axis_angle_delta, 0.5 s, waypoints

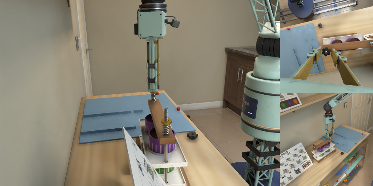R 777 337 257, 0 0 -100, 35 94 0, 48. Camera 957 1107 486, -16 -93 -32, -98 17 -3

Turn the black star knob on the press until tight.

position: 0.0 -0.1 0.0; rotation: 0.05 -0.06 -1.00 0.2; gripper: 3.1
